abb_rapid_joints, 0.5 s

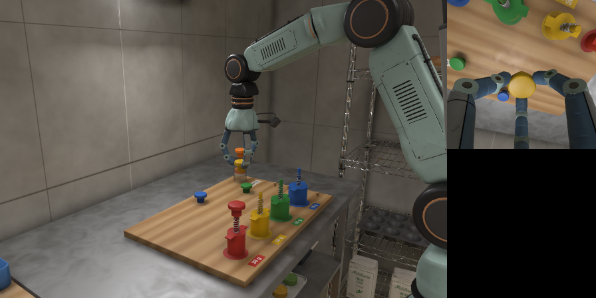R joints 3 11 91 1 67 -88, 470 -26 189, 0 0 -100, 10 99 0, 34, tips 0 -24 146, 22 13 146, -21 13 146. Torso joints 160. Base. Camera -92 721 477, 62 -74 -26, -76 -64 0
MoveAbsJ [3.3,10.9,90.7,0.6,67.3,-87.7], vmax, fine, tool0;
g_MoveTo 33.8;
Set_thumb [0.0,-24.4,146.1];
Set_index [22.1,12.8,146.3];
Set_middle [-21.3,12.5,146.1];
Set_torso [159.8];
Set_base [0.0,0.0,0.0];

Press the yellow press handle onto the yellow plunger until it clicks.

MoveAbsJ [-3.1,-1.8,110.0,-0.5,61.2,-80.9], vmax, fine, tool0;
g_MoveTo 19.3;
Set_thumb [0.0,-9.8,140.4];
Set_index [4.1,1.9,138.0];
Set_middle [-2.9,1.2,137.1];
Set_base [-0.2,0.2,0.0];
